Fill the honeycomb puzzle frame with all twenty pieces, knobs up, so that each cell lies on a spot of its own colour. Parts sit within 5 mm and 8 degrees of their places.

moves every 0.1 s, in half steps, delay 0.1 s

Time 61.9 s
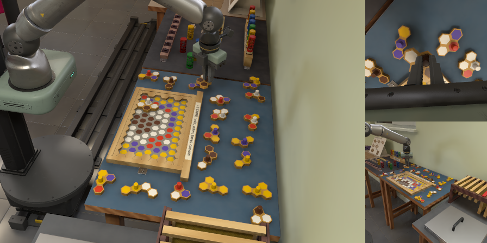C542 R531677501508599507568500427011e442590515

R404500424499536502500
R404500426500536502500
R404504426500538500500
R404504426500536500500
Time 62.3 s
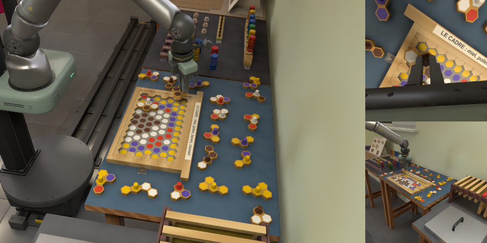C542 R510677484509599505545500411011e429579511

R410506431500532502500
R422506438500530502500
R447506457498522500500
R470504478498510500500
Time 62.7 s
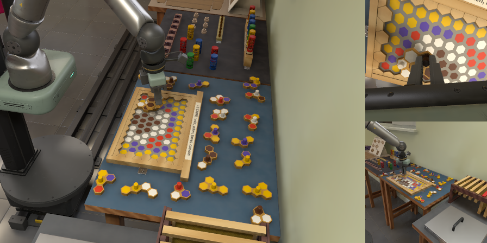C542 R489678467511599502518500402011e418572508

R488502493500504502500
hold
R502502500500500500500
hold
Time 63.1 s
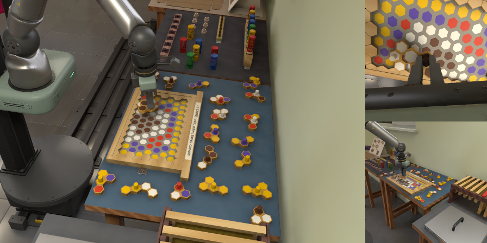C542 R486678465510599501515500401011e417572508

R500502500
R500518500e514506505
R502534500e521510501
R502536500
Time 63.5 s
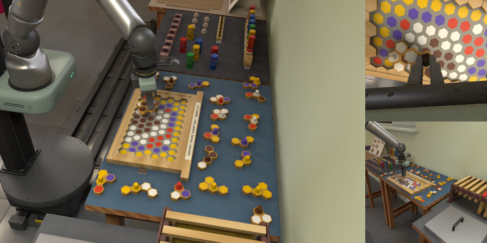C542 R486681465510599501515500401011e420573508

R500528500
R500520502
R500516500
R500514498
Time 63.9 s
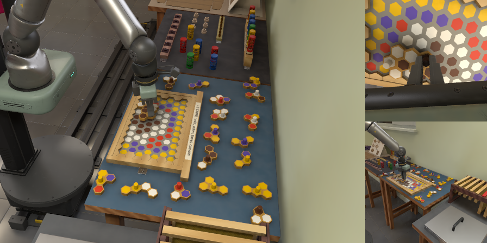C542 R487687466510599501515500401011e422575507

R500512500
hold
hold
R500502500500500500515
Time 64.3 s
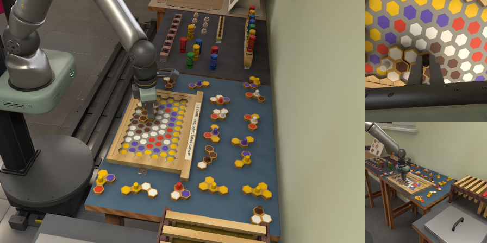C542 R487689465510599501515499401011e423575507

hold
hold
hold
hold
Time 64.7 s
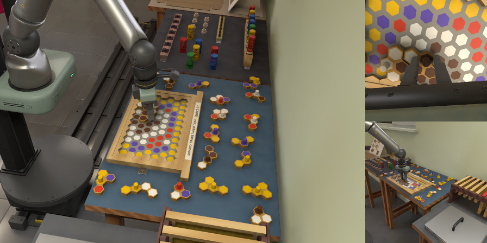C542 R487689465510599501515499401026e423575507

hold
R500480500
R502462501
R515460501500502498500
R535468500499504496500
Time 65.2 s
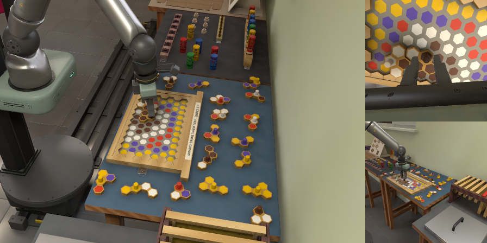C542 R488683465511599501515499401026e420573508

R570476502498510490500
R603486502497514486500
R620496505496516484500
R624498504498518482500
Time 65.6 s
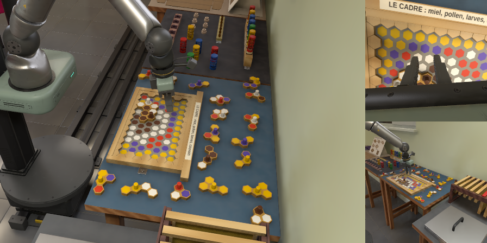C542 R508679466520598497505496400026e429579509

R626498503498518482500
R628500503498518482500
R626502503499518480500e563560508
R626502501499516480500
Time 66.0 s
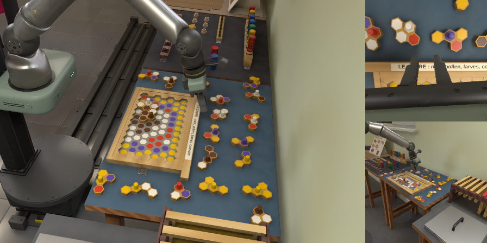C542 R536679467532595493491496401026e442591510

R626506503499516480500
R626510503499516480500
R615512502500516482500
R603514500500514484500
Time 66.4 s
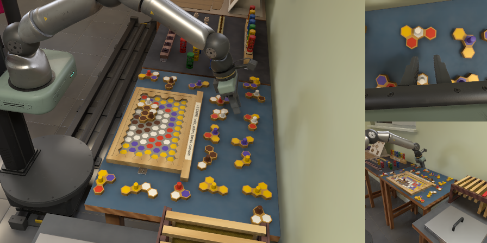C542 R560680468542590489480497402026e453604509

R572514500501508487500
R539512499500504492500
R516506498
hold
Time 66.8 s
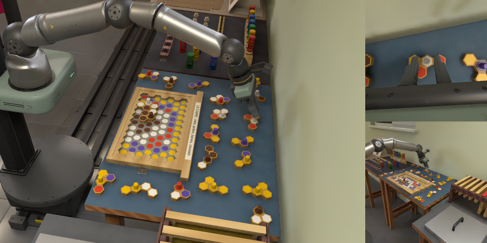C542 R573683468548587487474500403026e461620507

hold
hold
R500512500
R500524498
R500530498
